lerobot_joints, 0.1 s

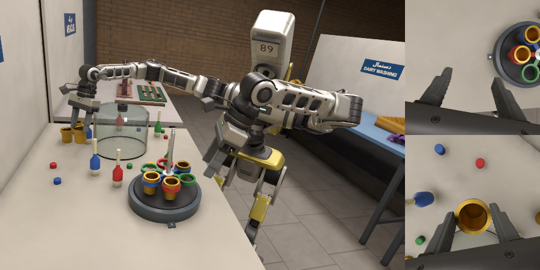R joints 119 76 -123 69 -79 74 -14, 469 -569 150, 26 2 -97, 8 -100 0, 51. L joints 113 14 -102 58 -62 77 -17, 578 28 277, 17 -30 -94, -87 -50 0, 60. Torso joints 330. Base. Camera 1072 220 571, -84 -38 -39, -46 87 16
{"right_j1.pos": 118.8, "right_j2.pos": 75.7, "right_j3.pos": -122.7, "right_j4.pos": 68.6, "right_j5.pos": -78.5, "right_j6.pos": 73.6, "right_j7.pos": -14.1, "right_grip.pos": 46, "left_j1.pos": 112.6, "left_j2.pos": 13.7, "left_j3.pos": -101.7, "left_j4.pos": 58.2, "left_j5.pos": -62.4, "left_j6.pos": 77.2, "left_j7.pos": -16.9, "left_grip.pos": 55, "t1.pos": 330.4, "forward.pos": 0.0, "left.pos": 0.0, "turn_left.pos": 0.0}

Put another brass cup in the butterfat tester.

{"right_j1.pos": 123.7, "right_j2.pos": 79.0, "right_j3.pos": -120.7, "right_j4.pos": 82.1, "right_j5.pos": -84.0, "right_j6.pos": 78.1, "right_j7.pos": -0.7, "right_grip.pos": 37, "left_j1.pos": 112.6, "left_j2.pos": 13.7, "left_j3.pos": -101.7, "left_j4.pos": 58.3, "left_j5.pos": -62.4, "left_j6.pos": 77.2, "left_j7.pos": -16.9, "left_grip.pos": 55, "t1.pos": 330.4, "forward.pos": 0.0, "left.pos": 0.0, "turn_left.pos": 0.0}
